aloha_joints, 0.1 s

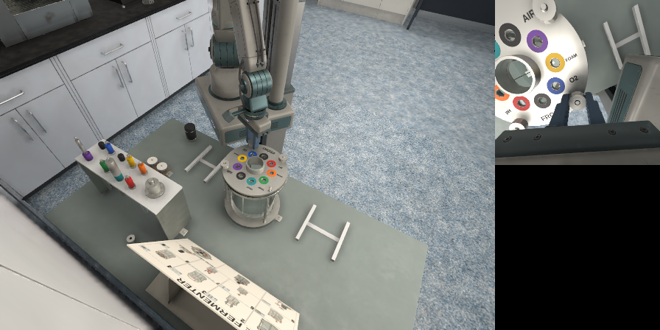R joints -68 15 18 141 -10 26 82, 87 312 236, 0 0 -100, 23 -97 0, 25. Torso joints 590. Base. Camera 343 852 840, -26 -58 -77, -93 38 3
[-1.191, 0.256, 0.315, 2.453, -0.176, 0.452, 1.428, 0.23, 0.590, 0.000, 0.000, 0.000]

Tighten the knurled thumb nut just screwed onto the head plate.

[-1.284, 0.245, 0.212, 2.456, -0.122, 0.441, 1.800, 0.18, 0.590, 0.000, 0.000, 0.000]
